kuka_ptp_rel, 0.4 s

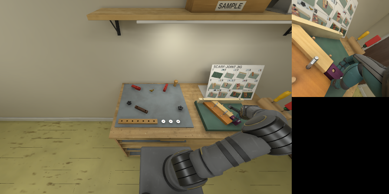R joints 76 42 24 88 -52 22 46, 355 -483 924, 0 0 -100, 42 -91 0, 31, tips 13 17 105, 20 60 105, 6 61 105. Torso joints 575. Base. Head 0 49. Camera 18 158 1545, 66 0 -75, 0 -100 0

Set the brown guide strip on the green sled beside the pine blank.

PTP_REL {A1 1.41, A2 -3.60, A3 2.99, A4 0.86, A5 2.75, A6 3.26, A7 -2.30}
GRIP(43.7)
SET_thumb({thumb_x -0.1, thumb_y -5.8, thumb_z 0.0})
SET_index({index_x 0.1, index_y 6.6, index_z -0.1})
SET_middle({middle_x 0.0, middle_y 5.5, middle_z 0.0})
